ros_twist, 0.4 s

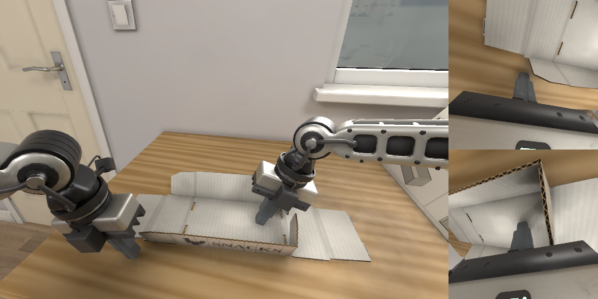R 458 -65 795, 4 34 -94, -7 -94 -35, 0. L 364 175 806, 14 -22 -96, -9 -97 21, 0. Base. Camera 128 3 1141, 88 3 -48, 4 -100 0

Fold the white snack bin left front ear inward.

right_twist: {linear: {x: 0.000, y: 0.000, z: 0.000}, angular: {x: 0.00, y: 0.00, z: 0.00}}
right_gripper: {position: 0.000}
left_twist: {linear: {x: 0.116, y: -0.053, z: 0.003}, angular: {x: 0.07, y: 0.00, z: 0.02}}
left_gripper: {position: 0.000}
cmd_vel: {linear: {x: 0.000, y: 0.000}, angular: {z: 0.000}}
